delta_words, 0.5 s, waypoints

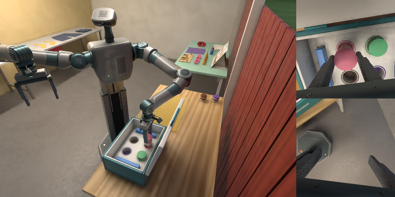R -581 518 729, 0 100 0, -89 0 -45, 128. L -11 843 740, 0 100 0, -41 0 -91, 58. Base. Camera 974, -1 58 82, 100 1 0

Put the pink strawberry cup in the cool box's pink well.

R left 1 tipaway 0 L right 1 down 8 away 1 tipaway 0 close 10 B500500500
